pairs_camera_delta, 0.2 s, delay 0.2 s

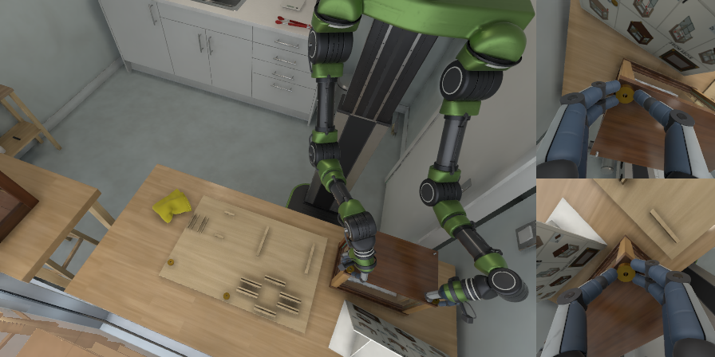R 290 316 978, -6 55 84, -46 -76 46, 18, tips 0 -19 145, 12 15 146, -12 16 146. L 564 407 939, -5 56 83, -100 -7 -2, 18, tips 0 19 144, 12 -16 146, -12 -16 146. Base. Camera 2038, 6 -55 -83

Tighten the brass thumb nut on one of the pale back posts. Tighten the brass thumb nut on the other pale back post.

R: position x=+1 y=+0 z=-1 rotation rx=-0.7 ry=+2.2 rz=+3.3 grip=+5 thumb thumb_x=+0 thumb_y=-1 thumb_z=+0 index index_x=+0 index_y=+3 index_z=-1 middle middle_x=+0 middle_y=+4 middle_z=+0 | L: position x=+0 y=+0 z=+0 rotation rx=+0.3 ry=+2.2 rz=+3.5 grip=+5 thumb thumb_x=+0 thumb_y=+1 thumb_z=+0 index index_x=+0 index_y=-3 index_z=+0 middle middle_x=+0 middle_y=-3 middle_z=+0 | base forward=+0 left=+0 turn_left=+0.0
